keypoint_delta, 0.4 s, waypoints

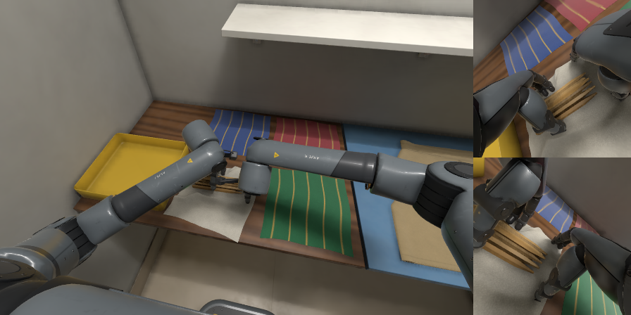R 47 612 389, 1 100 1, 19 -1 98, 96, tips 17 -13 121, 29 106 123, 6 107 125, -13 41 67. L -66 596 402, -5 93 -35, -18 -36 -92, 70, tips 17 -4 123, 28 -90 125, 6 -90 125, -13 -40 67. Base. Head 11 50. Camera 627, 0 77 64, 100 0 0

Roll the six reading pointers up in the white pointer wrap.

R501503502499499497498502497t500500501i500500500m500500501r500500500 L500502497501501501501500501t500500501i500500499m500500500r500500500 B500500500
